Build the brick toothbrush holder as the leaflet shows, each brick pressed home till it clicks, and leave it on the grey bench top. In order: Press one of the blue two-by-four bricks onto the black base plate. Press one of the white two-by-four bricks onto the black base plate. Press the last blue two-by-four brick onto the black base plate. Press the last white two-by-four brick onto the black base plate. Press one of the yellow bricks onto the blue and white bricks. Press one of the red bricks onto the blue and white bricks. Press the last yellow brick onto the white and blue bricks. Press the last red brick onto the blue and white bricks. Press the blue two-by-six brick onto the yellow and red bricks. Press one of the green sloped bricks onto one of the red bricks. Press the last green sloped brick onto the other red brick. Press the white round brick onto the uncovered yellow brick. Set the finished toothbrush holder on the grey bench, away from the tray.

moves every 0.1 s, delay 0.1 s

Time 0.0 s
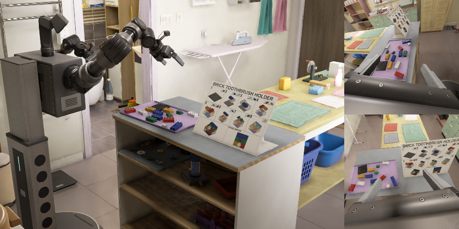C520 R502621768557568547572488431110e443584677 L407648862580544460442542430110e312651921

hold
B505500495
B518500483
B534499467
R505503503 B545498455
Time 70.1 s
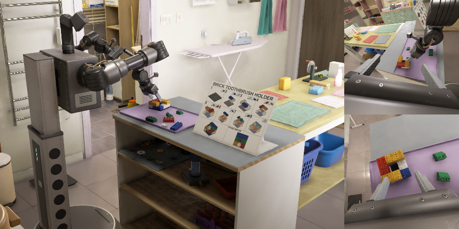C520 R477701874543581539567500426069e480613808 L434648900584544469451542424110e332650947

R525508449499524500500e500487495
R524508449499524500500e498486497
R524508449499525500500e499488496
R524508449499525500500e504493492
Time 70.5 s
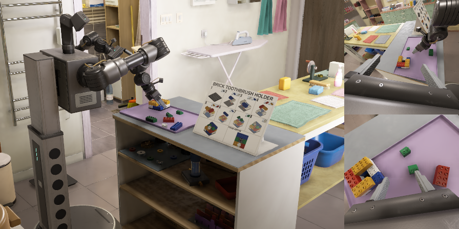C520 R487704853554581523538500408069e481609805 L434648900584544469451541424110e332650947

R524508450499524501500e505494490
R522508455499521501500e503493492
R518506462500518500500e504496492
R512504471500514500500e506501492
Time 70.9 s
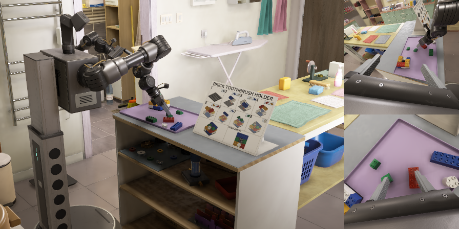C520 R496708833557582504507500400069e483606801 L434648900584544469451542424110e332650947

R508503480499509500500e505502494
R505502490499505500500
hold
hold
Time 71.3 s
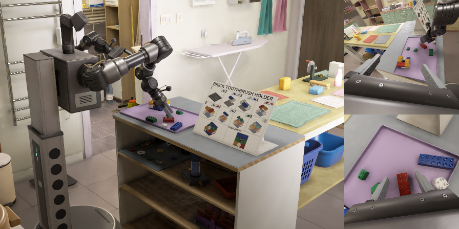C520 R499709826557582497495500400069e485606799 L434648900584544469451542424110e332650947

hold
R500509500500500500471
R501517500
R501518500
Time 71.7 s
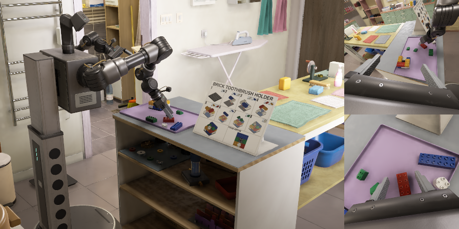C520 R499711826557582497495500400064e485607799 L434648900584544469451542424110e332650947

R501512500
R500506500
R499502500
hold
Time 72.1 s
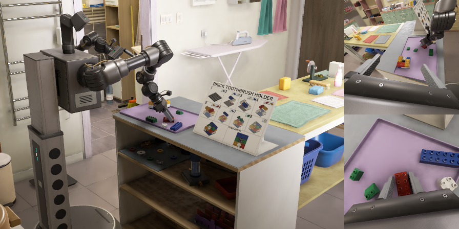C520 R500715826557582497495500400040e486612800 L434648900584544469451542424110e332650947

R500500500
hold
R500500500500500500460
hold
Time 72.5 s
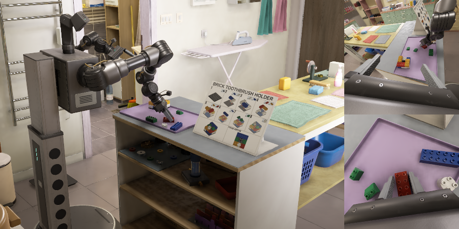C520 R500716827557582497495500400040e485612801 L434648900584544469451542424110e332650947

hold
hold
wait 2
R500488500500498500500
R499476503500495500500
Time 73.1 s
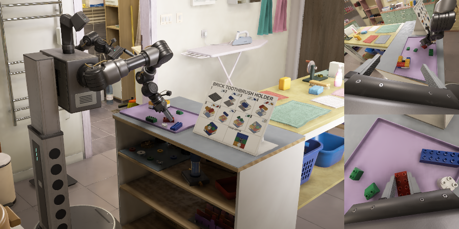C520 R500716827557582497495500400030e485612801 L434648900584544469451542424110e332650947

R496468514500488500500
R493468528500482500500
R489476544500477500500e493481499
R487487556500474500500e492492507
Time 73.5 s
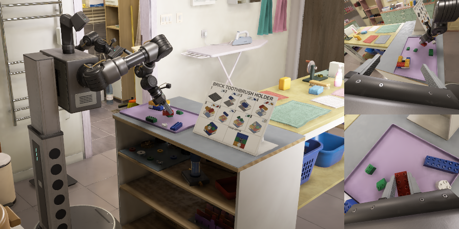C520 R498704832557582506510500401030e484603797 L434648899584544469451542424110e332650947

R486493561501472500500e494499508
R485494562501472500500e496502507
R484494561501472500500e497504507
R484495560501473501500e497506508
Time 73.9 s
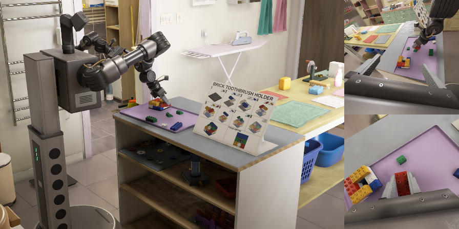C520 R493700856551582527547499412030e481601800 L434649900584544469451541424110e332650947

R486496555501475501500
R489499546501479500500
R492506531501485500500
R495511518500490500500
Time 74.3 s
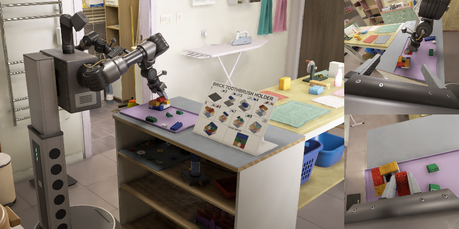C520 R487698879539582542574500433030e480604804 L434648900584544470451542424110e332650947

R498509507
hold
R500500500501500500500
hold
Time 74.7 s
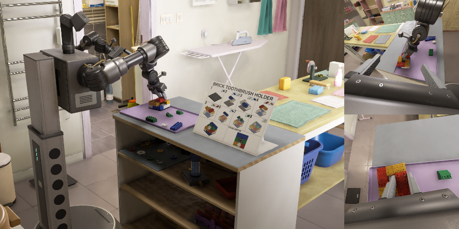C520 R486701884535582546580500440030e480607806 L434648900584544469451542424110e332650947

hold
R501505500
R501510501
R500513501
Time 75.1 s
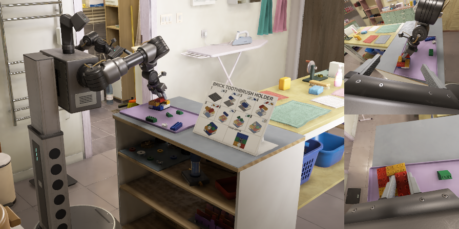C520 R486702884535582546580500440030e481608805 L434648900584544469451542424110e332650947

R500513501
R500510501
R500506501
R500503500
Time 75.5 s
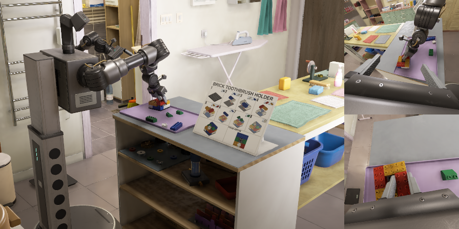C520 R486707885535582546580500440030e481612807 L434648900584544469451541424110e332650947

hold
hold
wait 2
R500499499
Re503504498
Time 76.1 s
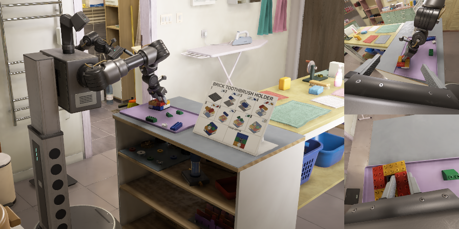C520 R486708885535582546580500440030e481613807 L434648900584544469451542424110e332650947

hold
hold
hold
hold
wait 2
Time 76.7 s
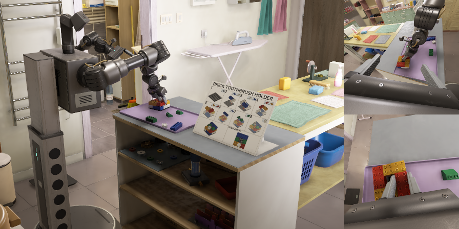C520 R486708884535582546580500440030e482614806 L434648900584544469451542424110e332650947

R500500500
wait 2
R500503500499500501500
R500507500
R500511500
R500513499499500501500
R500515499
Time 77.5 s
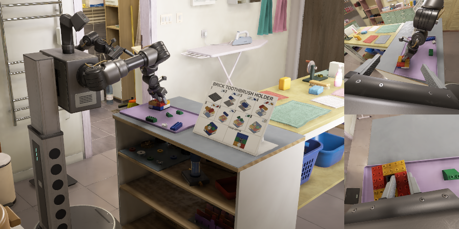C520 R486709885534582546580500440030e482615807 L434648899584544469451542424110e332650947

R501515499
hold
R501516499
R501516499498500502500
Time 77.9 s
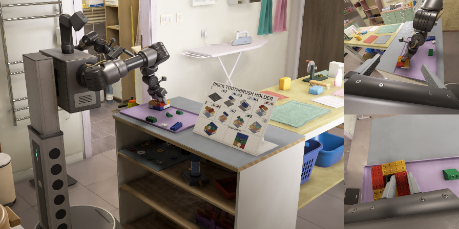C520 R486709885535582546580500440030e482616807 L433648899584544470451542424110e332650947

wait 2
R500511499
R500506499499500501500
R500503499
R500501500
R500500500
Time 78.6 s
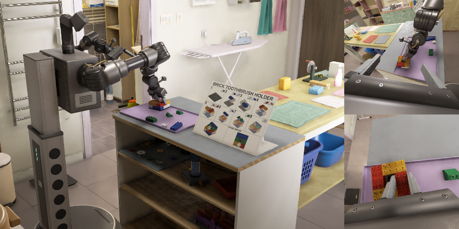C520 R486709885535582546580500440030e482615807 L434649900584544469451542424110e332650947

hold
hold
R500500499500500500510
hold
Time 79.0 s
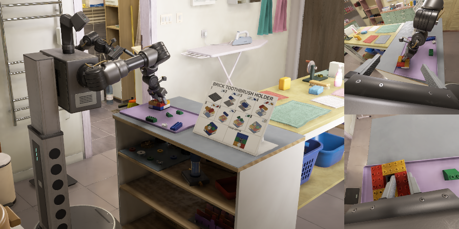C520 R486709885534582546580500440030e482615807 L434648900584544469451542424110e332650947

hold
R500500500
R500498500
R500488499
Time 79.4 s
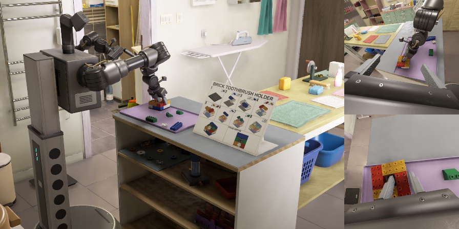C520 R486709884534582546580500440040e482615807 L434648900584544469451542424110e332650947

R501479494e501481491
R505481478500498500500e509480479
R510490461500497500500e519485465
R514499449500497500500e526494454
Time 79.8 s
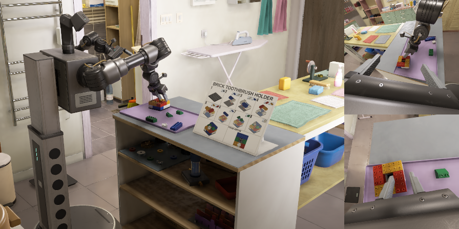C520 R487702879534582546581500441040e483609802 L434648900584544469451541424110e332650947

R514504443500497501500e531506445
R514505442500496501500e530510439
R514505443500496500500e525510437
R513506444500496500500e521517434
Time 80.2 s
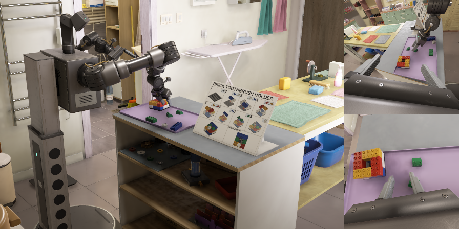C520 R493703855531582548584500446040e495610780 L434648900584544469451541424110e332650947

R513506444500496500500e517520429
R515505443500497500500e510515429
R514505443500497500500e504518425
R514505443500496500500e498524423
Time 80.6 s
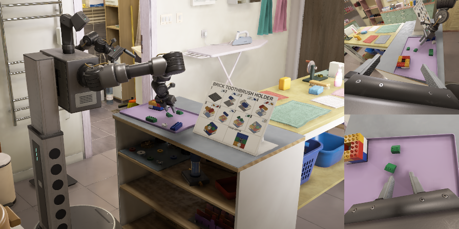C520 R499706832529582550586500450040e501616751 L434648900584544469451542424110e332650947

R514505443499496500500
R513504449500497500500
R510505456500497500500
R508504465
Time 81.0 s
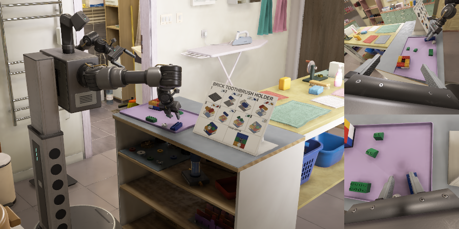C520 R504708809526582551589500454040e498624721 L434648899584544469451542424110e332650947

R506502475
R504501486500499501500
hold
hold
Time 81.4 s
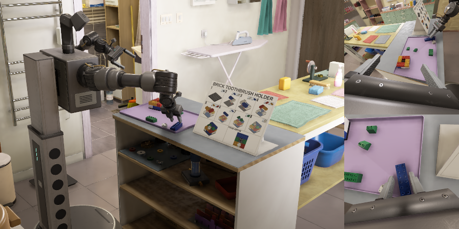C520 R506708800525582552590501456040e493628707 L434648899584544469451542424110e332650947

hold
hold
R499509500500500499500
R499517500
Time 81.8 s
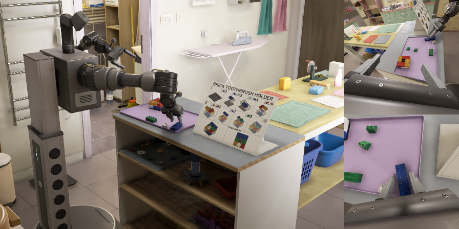C520 R506709800525582552590501456040e493628706 L434648900584544469451542424110e332650947

R500518501
R500513501e501511501
R500507500
hold
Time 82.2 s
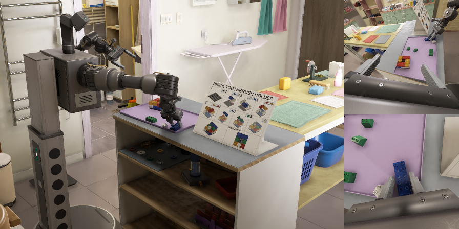C520 R506716801525582552590500456040e493631708 L434649900584544470451542424110e332650947

hold
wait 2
R500500500500500500460
hold
hold
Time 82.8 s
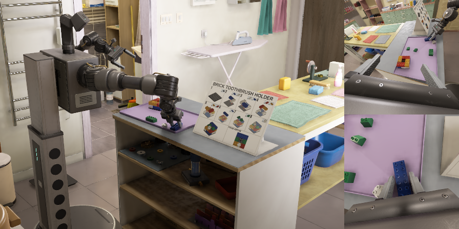C520 R506716801525582552590500456040e493632707 L434648900584544469451542424110e332650947

hold
hold
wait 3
R500490500
R499478501500499500500
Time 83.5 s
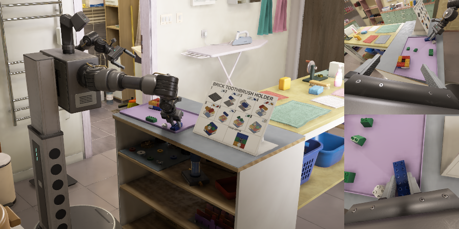C520 R506716801525582552590500456030e493632707 L434648900584544469451542424110e332650947

R497468509500492500500
R495465520499485500500
R492473536499481500500
R488485549500479500500
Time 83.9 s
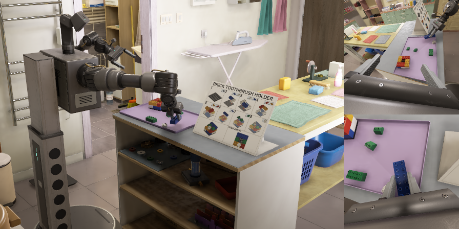C520 R505704804519582554594500466030e493627708 L434648899584544470451542424110e332650947

R486494556500478500500e517490551
R486497557500478500500e515492553
R486498556501478500500e511492557
R486498555501478500500e508496555
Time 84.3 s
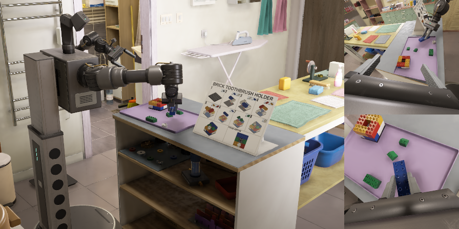C520 R500700826502582557600500497030e500623728 L434648900584544470451542424110e332650947

R486497555500478500500e505497556
R486497556500478500500e501498561
R486498556500479500500e497498561
R487497555501479500500e492498563
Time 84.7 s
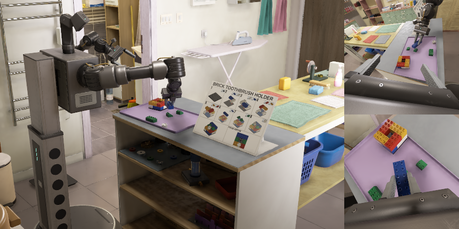C520 R494699849484582554596500529030e502621752 L434648899584544470451542424110e332650947

R487497554501479500500
R487497554500479500500
R486499554500479500500
R487499553500480500500
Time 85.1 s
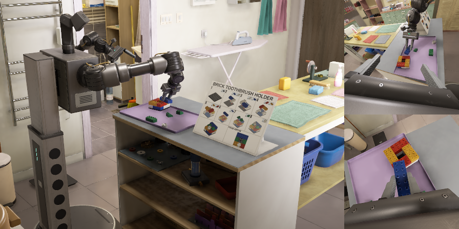C520 R489698872467582547582501557030e497620780 L434648899584544470451542424110e332650947

R489500547500482499500
R491502539501486499500
R494506526501490500500
R497510514501494500500
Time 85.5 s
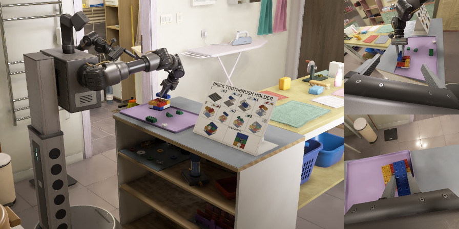C520 R484698892456582536565501576030e483623808 L434649900584544470451541424110e332650947

R500507505500497500500
R501503501500499500500
hold
hold
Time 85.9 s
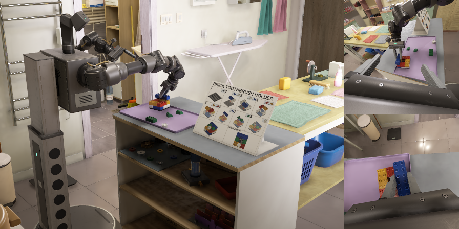C520 R483701896454582534560501580030e477628815 L434648900584544469451542424110e332650947

R500502499
R500505499
R500505499
R500503500
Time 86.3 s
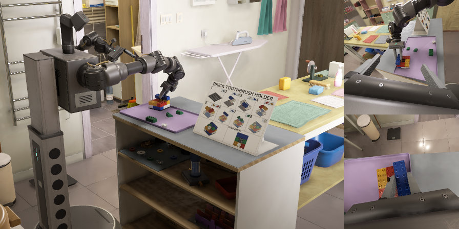C520 R483702896454582534560500580030e478628814 L434648900584544469451542424110e332650947

hold
hold
hold
R500503500500501499500
R500507500
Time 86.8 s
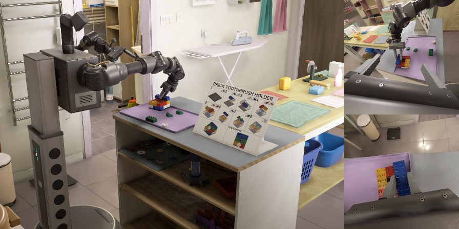C520 R483703896454582534560500580030e478629814 L434648900584544469451542424110e332650947

R500510499
R500514499498500499500
R500516499497500498500
R500517499
